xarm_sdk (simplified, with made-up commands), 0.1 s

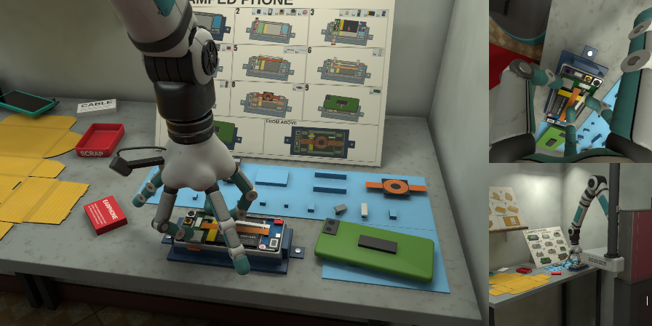R 492 -10 40, -5 -6 -100, 94 -33 -3, 48, tips 0 -32 133, 113 -37 129, 19 26 133, -19 26 133, -113 -36 129. Base. Camera 81 -281 485, 74 37 -57, 42 -91 -4
arm.set_servo_cartesian([491.9, -9.7, 40.2, -178.4, 4.3, 70.8])
arm.set_gripper_position(259)
arm.move_thumb(0.0, -31.6, 133.2)
arm.move_index(112.6, -36.9, 129.2)
arm.move_middle(19.1, 26.1, 133.2)
arm.move_ring(-18.8, 26.2, 133.5)
arm.move_little(-113.2, -36.4, 128.8)
base.move(0.0, 0.0, 0.0)

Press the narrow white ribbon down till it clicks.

arm.set_servo_cartesian([499.3, -15.3, 37.4, -177.8, 4.7, 66.4])
arm.set_gripper_position(242)
arm.move_thumb(0.0, -30.7, 132.6)
arm.move_index(112.5, -37.0, 129.3)
arm.move_middle(17.9, 24.3, 132.5)
arm.move_ring(-17.6, 24.0, 132.7)
arm.move_little(-112.6, -36.4, 128.3)
